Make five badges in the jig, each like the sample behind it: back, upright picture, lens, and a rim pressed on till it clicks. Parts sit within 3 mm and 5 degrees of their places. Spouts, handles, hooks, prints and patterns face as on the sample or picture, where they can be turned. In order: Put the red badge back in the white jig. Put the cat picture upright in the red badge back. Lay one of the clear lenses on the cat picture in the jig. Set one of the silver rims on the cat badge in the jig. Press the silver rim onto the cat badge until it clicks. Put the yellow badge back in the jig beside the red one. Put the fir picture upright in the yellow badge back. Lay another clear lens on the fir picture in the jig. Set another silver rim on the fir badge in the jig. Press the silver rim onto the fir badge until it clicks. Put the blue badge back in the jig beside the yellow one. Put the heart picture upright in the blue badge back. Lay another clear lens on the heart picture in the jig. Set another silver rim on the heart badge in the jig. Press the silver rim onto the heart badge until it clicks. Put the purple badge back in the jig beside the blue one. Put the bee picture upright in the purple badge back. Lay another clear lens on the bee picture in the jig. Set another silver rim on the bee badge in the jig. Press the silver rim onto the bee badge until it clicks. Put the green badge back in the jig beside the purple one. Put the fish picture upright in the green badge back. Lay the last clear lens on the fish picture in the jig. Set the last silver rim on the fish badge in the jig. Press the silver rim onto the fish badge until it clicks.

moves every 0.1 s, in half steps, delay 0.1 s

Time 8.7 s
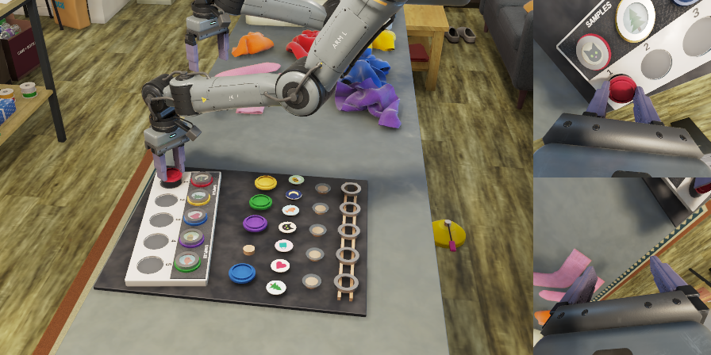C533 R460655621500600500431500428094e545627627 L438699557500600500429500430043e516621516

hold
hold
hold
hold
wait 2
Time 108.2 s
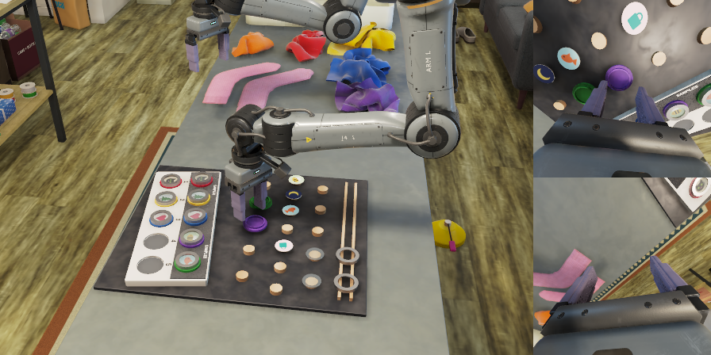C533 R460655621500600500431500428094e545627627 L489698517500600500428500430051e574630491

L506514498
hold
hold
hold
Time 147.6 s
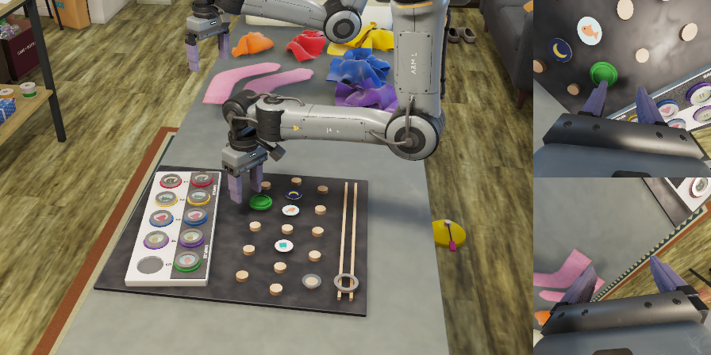C533 R460655621500600500431500428094e545627627 L487697533500600500429500430051e566632492

L533520520
L514518510
L503514503
hold
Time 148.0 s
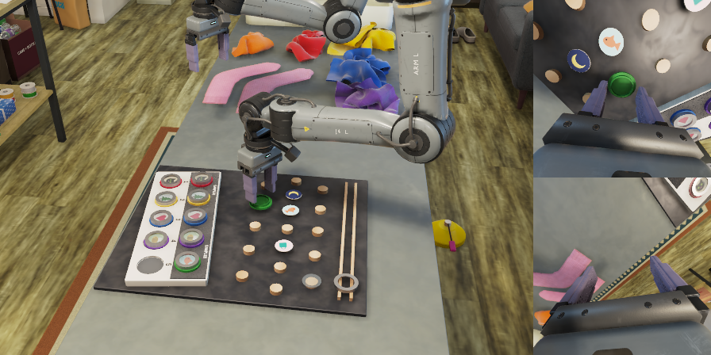C533 R460655621500600500431500428094e545627627 L493701537500600500429500430051e568631488

hold
hold
L500512500
L500524500
L500520500
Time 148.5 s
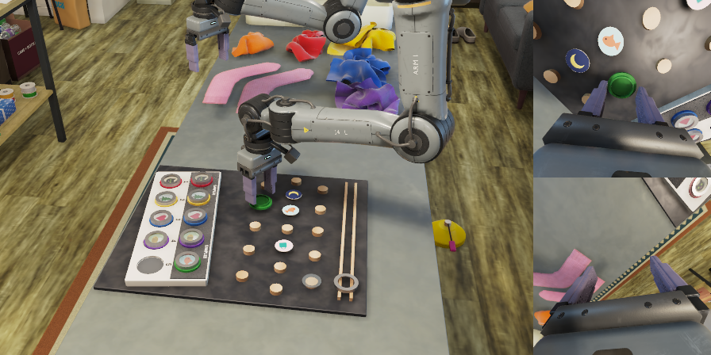C533 R460655621500600500431500428094e545627627 L493702537500600500429500430051e568631488

L502510499
hold
L500502500
L500502500500500500489
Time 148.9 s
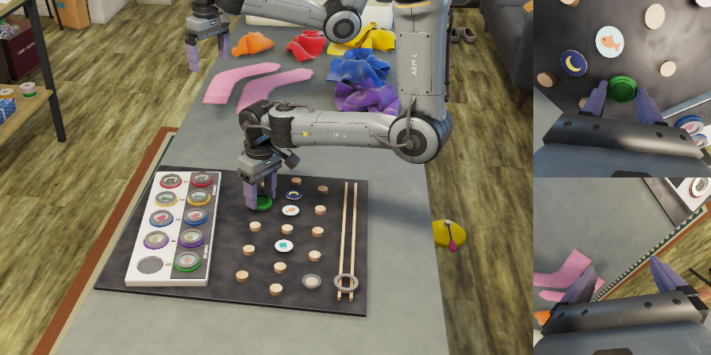C533 R460655621500600500431500428094e545627627 L493705537500600500429500430051e567631488

L500500500
hold
hold
hold
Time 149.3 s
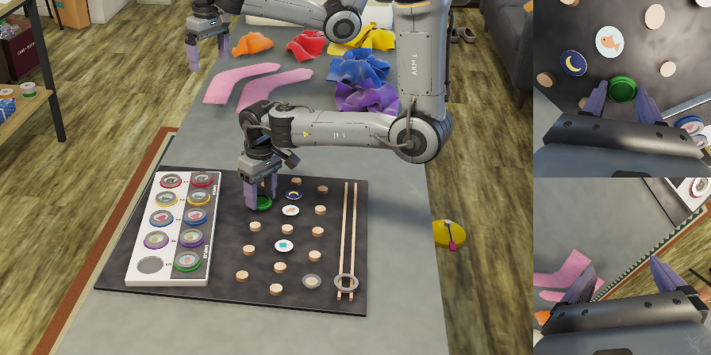C533 R460655621500600500431500428094e545627627 L493705537500600500429500430044e567631488

L500500500500500500495
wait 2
L498488501
L494476496
L481466481
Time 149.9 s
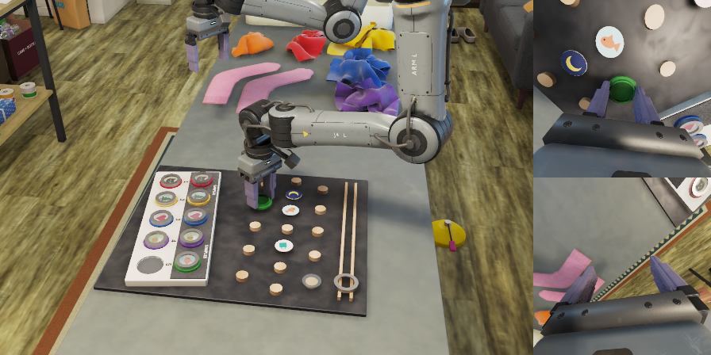C533 R460655621500600500431500428094e545627627 L493704537500600500429500430043e567631488

L464464464
L443470446
L430482433
L424492427
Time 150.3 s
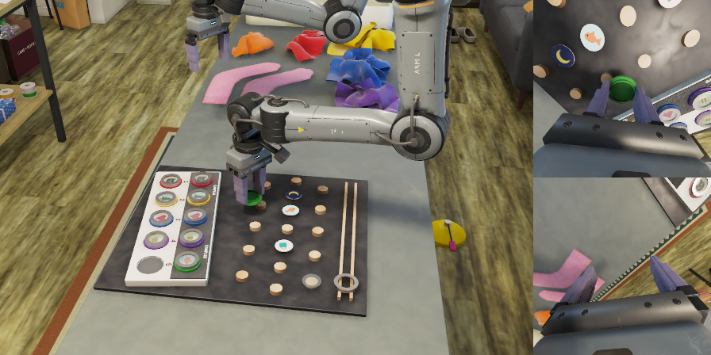C533 R460655621500600500431500428094e545627627 L486697529500600500429500430043e567631492

L423496425
L423498425
L422500428
L422500428
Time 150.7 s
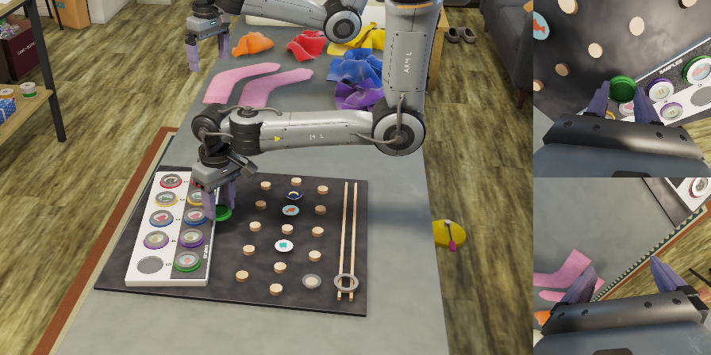C533 R460655621500600500431500428094e545627627 L469696513501600500429501430043e557632497

L423500425
L423500425
L424502427
L429508429
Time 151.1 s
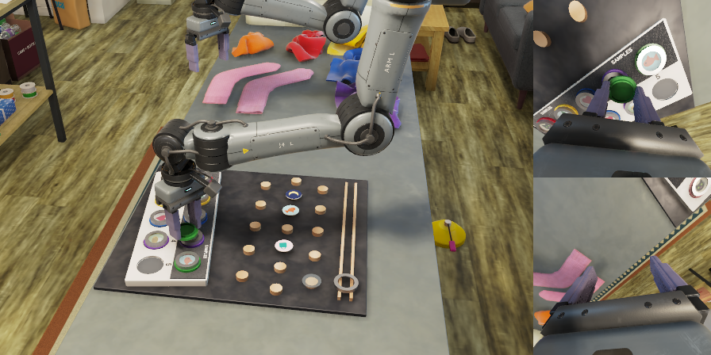C533 R460655621500600500431500428094e545627627 L452696497501600500429501430043e541631496

L438514439
L457522456
L474526475
L490522491
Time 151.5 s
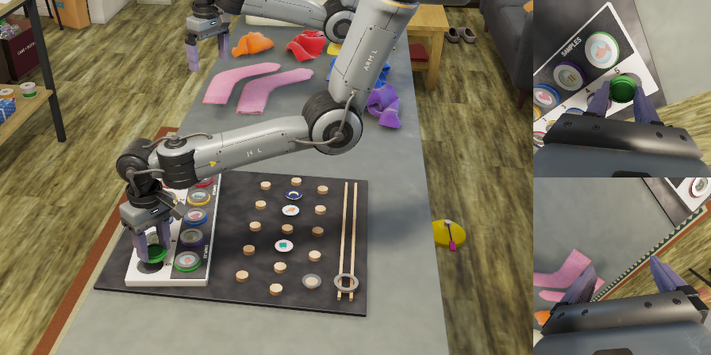C533 R459655621500600500431500428094e545627627 L438699483501600500429501430043e526627490

L497514497
hold
hold
L501500502
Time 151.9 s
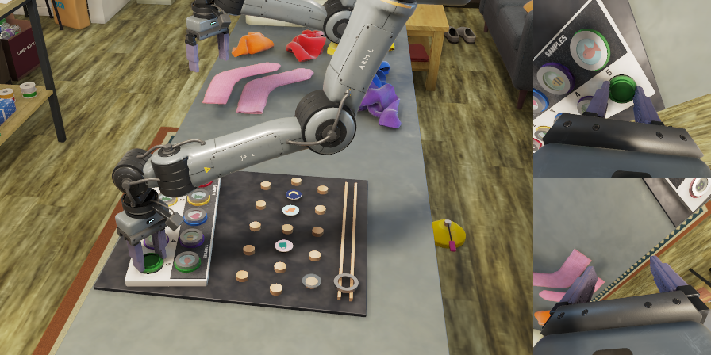C533 R460655621500600500431500428094e545627627 L437703482500600500429500430043e524626488

hold
hold
hold
L500506500
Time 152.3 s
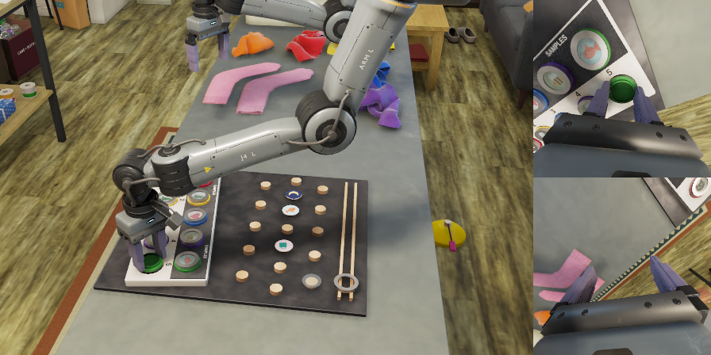C533 R460655621500600500431500428094e545627627 L437703482500600500429500430043e524626489

L500510500
L500508500
L500504500
L500502500
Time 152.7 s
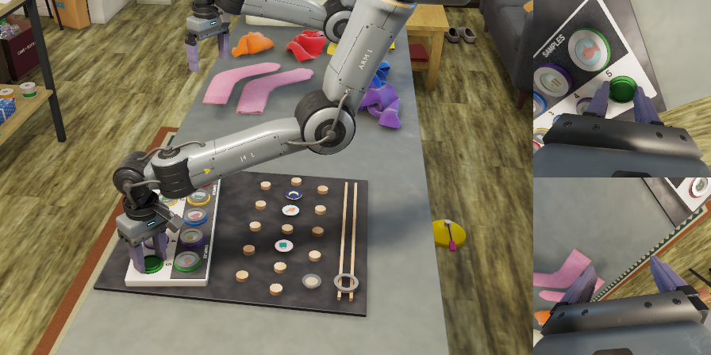C533 R460655621500600500431500428094e545627627 L437704482500600500429500430043e523626488

hold
hold
L499502498500500500510
L499502498500500500509
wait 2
L500502500
hold
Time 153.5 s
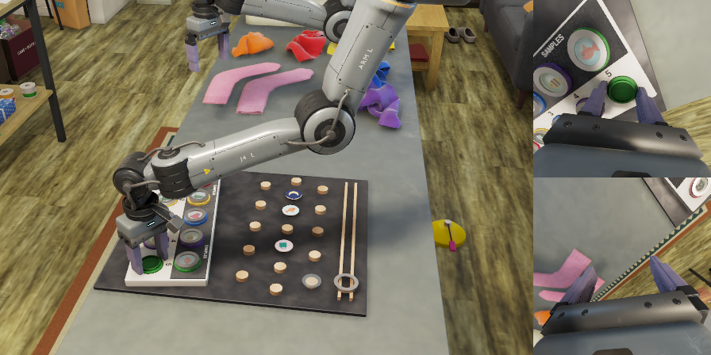C533 R460655621500600500431500428094e545627627 L437705482500600500429500430052e523626488

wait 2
L500490500
L505478502500502500497
L522468514500504500500
L544466529500506500500
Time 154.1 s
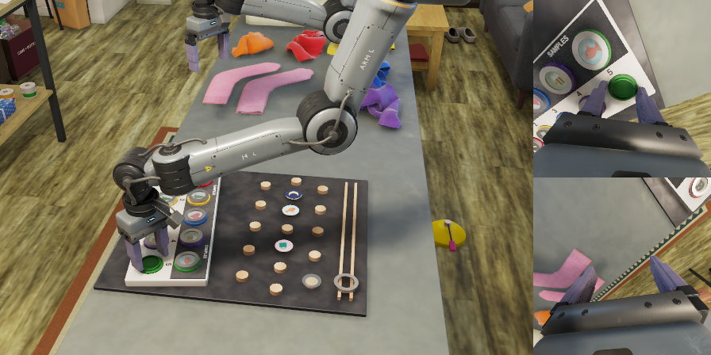C533 R459655621500600500431500428094e545627627 L438701483500600500428500431052e524626489

L566474543500506500500
L582484552500506500500
L589492556500506500500
L590498558499508498500
